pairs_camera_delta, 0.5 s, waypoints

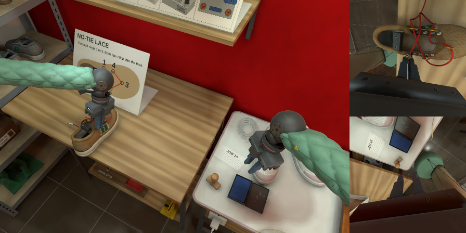R 247 161 804, -25 64 73, 21 77 -60, 24. L -312 36 1016, -21 81 55, 55 -36 75, 5. Base. Camera 928, -1 -62 -79

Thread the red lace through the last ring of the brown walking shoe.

R: position x=+0 y=+0 z=+0 | L: position x=+8 y=+5 z=-4 grip=+1 | base forward=+0 left=+0 turn_left=+0.0
